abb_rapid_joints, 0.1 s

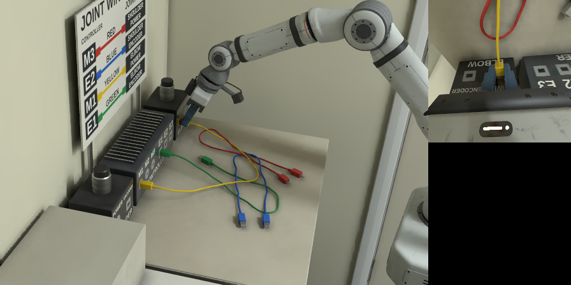R joints -2 41 79 8 36 -16, 781 40 54, 41 9 -91, -22 98 0, 15. Torso joints 380. Camera 103 1393 868, 35 -79 -50, -90 -43 6
MoveAbsJ [-1.8,40.8,79.0,7.6,35.9,-16.1], vmax, fine, tool0;
g_MoveTo 14.7;
Set_torso [380.0];

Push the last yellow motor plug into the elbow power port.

MoveAbsJ [-1.8,40.5,79.6,7.9,35.5,-16.5], vmax, fine, tool0;
g_MoveTo 0.0;
